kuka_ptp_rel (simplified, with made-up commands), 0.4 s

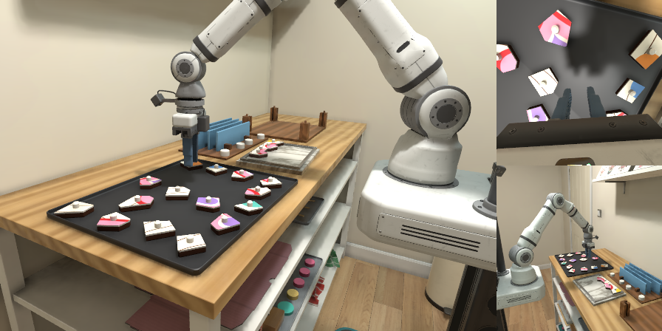R joints -23 37 97 -1 47 7, 581 214 955, 0 -1 -100, 27 -96 1, 26. Torso joints 538. Base. Camera 107 847 1200, 42 -85 -31, -89 -45 4

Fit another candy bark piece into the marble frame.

PTP_REL {A1 -7.17, A2 6.55, A3 -12.51, A4 0.20, A5 5.84, A6 -21.46}
